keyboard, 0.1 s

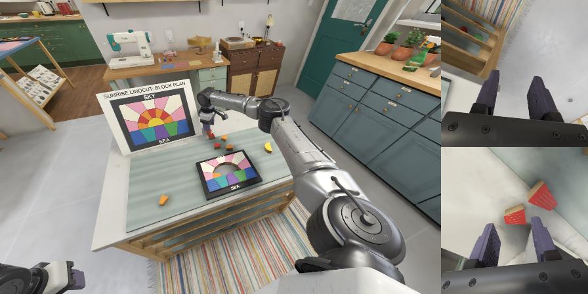R -65 525 644, 0 100 0, -33 0 -94, 46. L -378 502 -14, -1 100 0, -77 -1 -64, 42. Base. Head -60 47. Camera 1324, 0 74 68, 100 0 0

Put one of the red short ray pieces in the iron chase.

R> f5
